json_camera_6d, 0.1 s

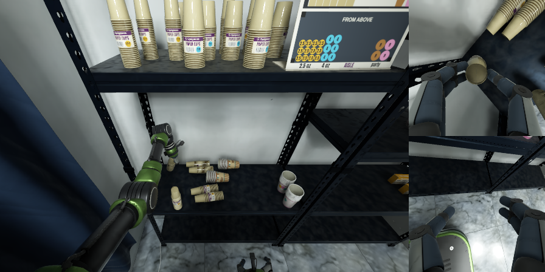R 218 546 668, 32 22 92, 94 -19 -28, 81, tips 0 -50 145, 12 48 147, -12 48 147. L -192 132 947, -11 46 88, 59 74 -32, 31, tips 0 25 145, 12 -24 146, -12 -23 146. Base. Head 0 38. Camera 1436, 0 -79 -62
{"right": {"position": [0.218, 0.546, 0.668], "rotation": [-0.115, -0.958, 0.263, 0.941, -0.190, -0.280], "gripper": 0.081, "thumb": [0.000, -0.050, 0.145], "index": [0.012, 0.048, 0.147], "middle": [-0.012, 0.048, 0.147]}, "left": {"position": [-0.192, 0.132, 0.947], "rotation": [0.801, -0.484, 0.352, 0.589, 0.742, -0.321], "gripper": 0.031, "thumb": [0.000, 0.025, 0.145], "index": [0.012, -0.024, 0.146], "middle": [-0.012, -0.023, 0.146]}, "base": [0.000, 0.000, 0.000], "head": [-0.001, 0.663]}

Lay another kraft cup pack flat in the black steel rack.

{"right": {"position": [0.218, 0.546, 0.669], "rotation": [-0.115, -0.958, 0.263, 0.941, -0.190, -0.280], "gripper": 0.081, "thumb": [0.000, -0.049, 0.145], "index": [0.012, 0.048, 0.147], "middle": [-0.012, 0.048, 0.147]}, "left": {"position": [-0.194, 0.132, 0.950], "rotation": [0.907, -0.340, 0.249, 0.415, 0.821, -0.392], "gripper": 0.016, "thumb": [0.000, 0.010, 0.141], "index": [0.012, -0.012, 0.142], "middle": [-0.012, -0.011, 0.143]}, "base": [0.000, 0.000, 0.000], "head": [-0.001, 0.664]}
